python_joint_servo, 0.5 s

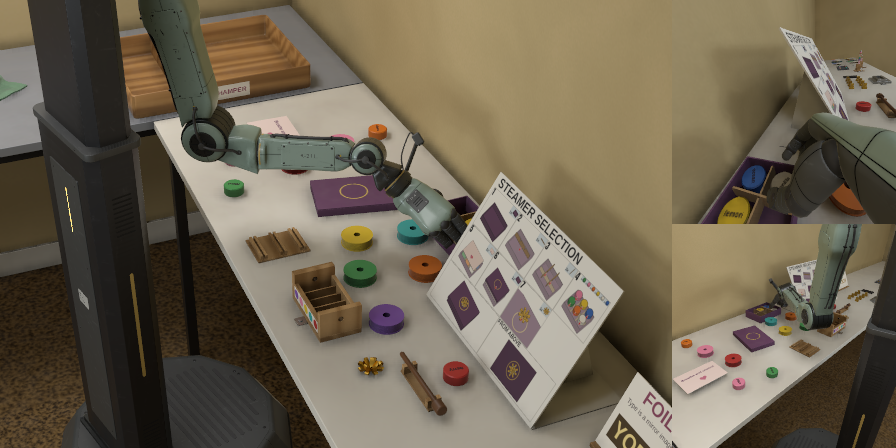R joints 45 4 88 -20 -41 81, 507 -447 65, 65 -15 -74, -22 -98 0, 30, tips 19 22 148, 20 91 150, 8 52 89, -13 48 79. Torso joints 736. Base. Camera -875 -1869 1390, 49 67 -55, 80 -59 0
arm.servo_j([0.787, 0.076, 1.531, -0.341, -0.719, 1.408])
arm.gripper.move(0.030)
arm.move_thumb(0.019, 0.022, 0.148)
arm.move_index(0.020, 0.091, 0.150)
arm.move_middle(0.008, 0.052, 0.089)
arm.move_ring(-0.013, 0.048, 0.079)
torso.move(0.736)
base.move(0.000, 0.000, 0.000)

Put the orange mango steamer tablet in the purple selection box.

arm.servo_j([0.684, 0.002, 1.721, -0.355, -0.835, 1.434])
arm.gripper.move(0.038)
arm.move_thumb(0.020, 0.016, 0.148)
arm.move_index(0.020, 0.096, 0.150)
arm.move_middle(0.008, 0.053, 0.089)
